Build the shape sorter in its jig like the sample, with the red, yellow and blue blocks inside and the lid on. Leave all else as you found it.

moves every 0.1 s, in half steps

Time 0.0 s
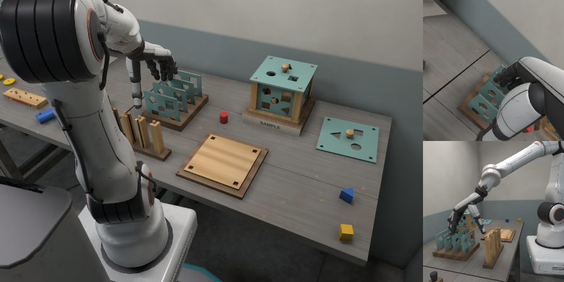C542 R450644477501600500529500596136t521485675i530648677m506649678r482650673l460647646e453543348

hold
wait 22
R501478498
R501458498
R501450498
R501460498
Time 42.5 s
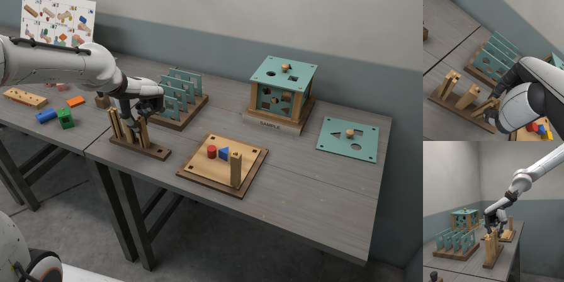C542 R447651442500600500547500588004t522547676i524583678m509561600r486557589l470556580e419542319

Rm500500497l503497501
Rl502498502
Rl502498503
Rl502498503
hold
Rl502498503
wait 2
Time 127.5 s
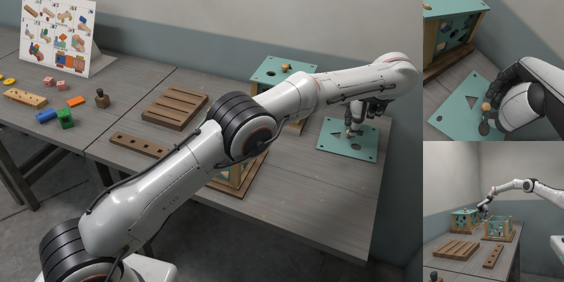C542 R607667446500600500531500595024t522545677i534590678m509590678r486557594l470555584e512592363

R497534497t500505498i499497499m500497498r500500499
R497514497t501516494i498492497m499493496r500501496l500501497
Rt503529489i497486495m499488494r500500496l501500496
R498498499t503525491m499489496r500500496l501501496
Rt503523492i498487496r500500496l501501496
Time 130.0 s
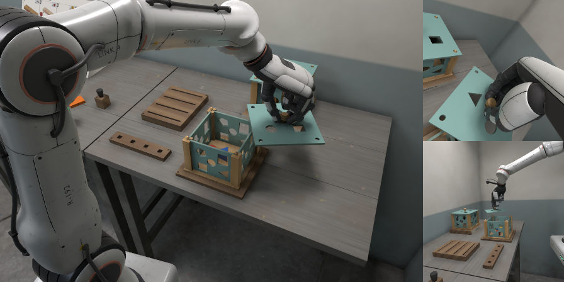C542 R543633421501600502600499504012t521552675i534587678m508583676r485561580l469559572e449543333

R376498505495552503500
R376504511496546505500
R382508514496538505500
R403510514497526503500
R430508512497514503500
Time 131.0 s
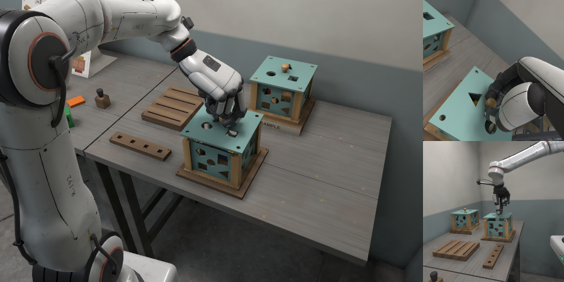C542 R506635425500600500593499463012t521552675i534587678m508583676r485561580l469559572e445543336

hold
R498498499
R498500499501502496500i496478492m500488495
R496502501500504494500
R494504500500506494500
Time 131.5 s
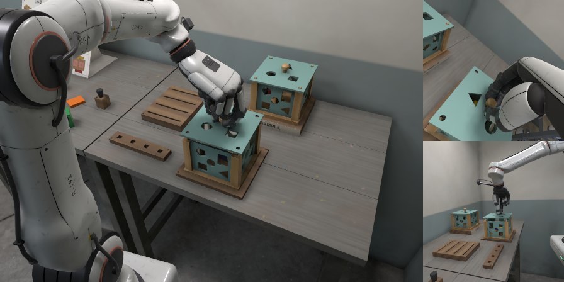C542 R506635425502600500593498462012t521552675i534587678m508583677r485561580l469559572e445543337

R496504499502506494500
R499506498
R501508498
R500510500
R500510500
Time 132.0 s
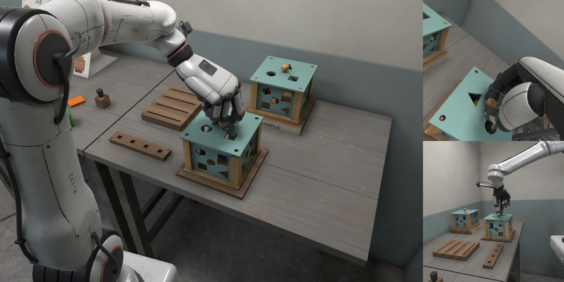C542 R506638425505600500591496459012t521552675i534587678m508583677r485561580l469559572e445543338

R501508498
R501508498
R499506498
hold
hold
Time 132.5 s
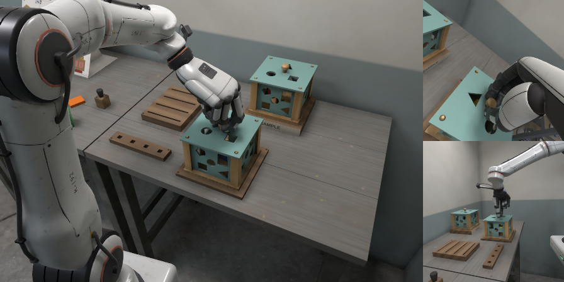C542 R506639425505600500591496460012t521552675i534587678m508583676r485561580l469559572e446543338

R501502498t504527489i496480492m500489495
R501504498t501513496i498491497m500495498
Rt500499500i500501500m500501500
hold
Rt500499500i500501500m500502500
R501498498t500499500i500501500m500502500
R501472498t500496500i500503500m500504500
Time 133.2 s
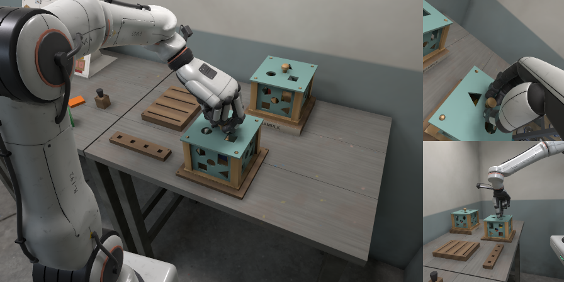C542 R506639425505600500591496460018t521549675i534590678m508586677r485561580l469559572e446543338

R499444498500496500500t500488501i499510500m500511501r500499502l501498505
R488422492499478502500t500483501i499514500m501515501r500497509l500498504
R475418485499458504500t500482501i500515500m501517501r501498506l500497508
R465430476499448504500i500508499l500499505
R458450472499446502500i500503500r500500503l501500504
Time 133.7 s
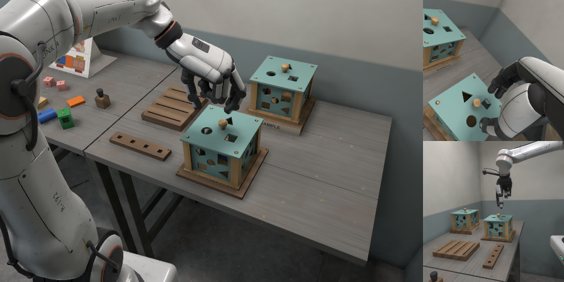C542 R501621422503600500599497486057t521528677i534607678m509606678r486558587l468556580e441542322

R450464469499446504500l501500502
R445468468499448504500r500500503l501500502
R449472469499460504500r500500503l501500502
R458478474499472502500r500500503l501500502
R475486485499486502500r500500503
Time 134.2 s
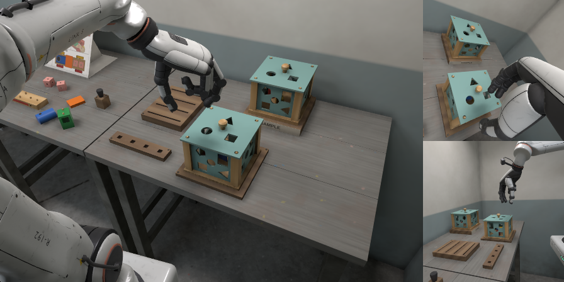C542 R486613414502600500596499529060t521526677i533607678m509607678r486558592l470556584e437545298

Rr500499502l500499501
hold
R502502501499500502500
R502500501
Rl501500500
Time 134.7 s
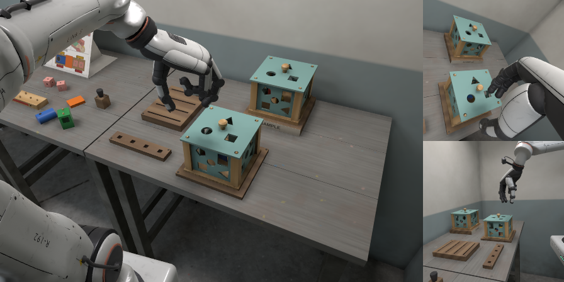C542 R486613414500600499596500529060t521526677i533607678m509607678r486557594l469555585e437546297

hold
hold
hold
hold
hold
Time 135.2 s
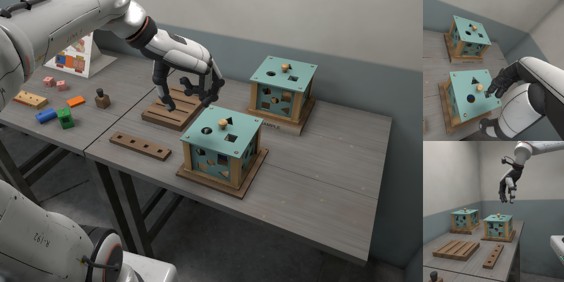C542 R486613414500600499596500529060t521526677i533607678m509607678r486557594l470555585e437546298

hold
hold
hold
hold
hold
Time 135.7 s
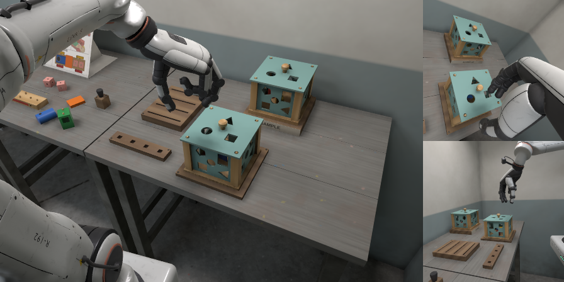C542 R486613414500600499596500529060t521526677i533607678m509607678r486557594l470555585e437546298

done
